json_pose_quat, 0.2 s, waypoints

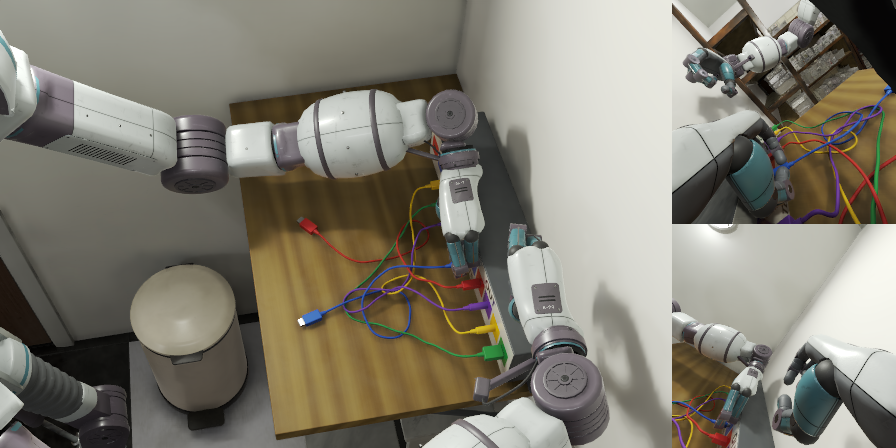R 776 -63 224, 16 67 -73, 9 72 68, 8, tips 24 38 133, 26 79 135, 9 55 93. L 750 63 39, 6 -33 -94, 9 94 -33, 0, tips 25 -44 133, 28 -69 135, 9 -56 79. Base. Camera 418 -640 1205, 10 58 -81, 98 -18 -1
{"right": {"position": [0.776, -0.063, 0.224], "rotation": [0.056, 0.072, 0.926, 0.365], "gripper": 0.008, "thumb": [0.024, 0.038, 0.133], "index": [0.026, 0.079, 0.135], "middle": [0.009, 0.055, 0.093]}, "left": {"position": [0.750, 0.063, 0.039], "rotation": [0.039, 0.039, 0.984, -0.168], "gripper": 0.000, "thumb": [0.025, -0.044, 0.133], "index": [0.028, -0.069, 0.135], "middle": [0.009, -0.056, 0.079]}, "base": [0.000, 0.000, 0.000]}

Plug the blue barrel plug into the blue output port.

{"right": {"position": [0.775, -0.063, 0.224], "rotation": [0.057, 0.072, 0.926, 0.366], "gripper": 0.009, "index": [0.026, 0.080, 0.135], "middle": [0.009, 0.054, 0.092]}, "left": {"position": [0.754, 0.063, 0.043], "rotation": [0.093, 0.019, 0.982, -0.164], "gripper": 0.001, "thumb": [0.025, -0.052, 0.129], "index": [0.029, -0.061, 0.130]}}
